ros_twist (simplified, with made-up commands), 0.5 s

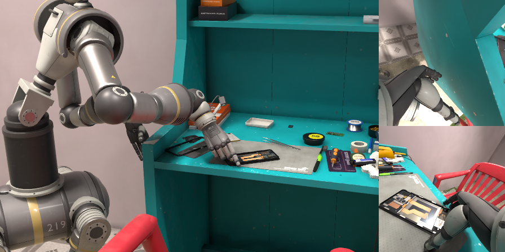R 519 -501 762, 44 -8 -90, -19 -98 -1, 61, tips 12 -11 103, 13 88 104, 5 37 62, -8 34 56, -18 33 49. L 356 -233 726, -15 -90 -41, -48 -30 83, 81, tips 13 10 103, 18 -89 104, 3 -89 105, -11 -90 102, -24 -88 86. Camera -230 -1834 1407, 39 86 -34, 90 -43 -3

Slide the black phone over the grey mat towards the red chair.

right_twist: {linear: {x: 0.000, y: 0.000, z: 0.000}, angular: {x: 0.00, y: 0.00, z: 0.00}}
right_gripper: {position: 0.042}
right_thumb: {thumb_x: 0.001, thumb_y: 0.030, thumb_z: 0.003}
right_index: {index_x: -0.001, index_y: -0.014, index_z: 0.002}
right_middle: {middle_x: 0.000, middle_y: 0.000, middle_z: 0.000}
right_ring: {ring_x: 0.000, ring_y: 0.000, ring_z: 0.000}
right_little: {little_x: 0.000, little_y: 0.000, little_z: 0.000}
left_twist: {linear: {x: 0.000, y: 0.000, z: 0.000}, angular: {x: 0.00, y: 0.00, z: 0.00}}
left_gripper: {position: 0.081}
left_thumb: {thumb_x: 0.000, thumb_y: 0.000, thumb_z: 0.000}
left_index: {index_x: 0.000, index_y: 0.000, index_z: 0.000}
left_middle: {middle_x: 0.000, middle_y: 0.000, middle_z: 0.000}
left_ring: {ring_x: 0.000, ring_y: 0.000, ring_z: 0.000}
left_little: {little_x: 0.000, little_y: 0.000, little_z: 0.000}
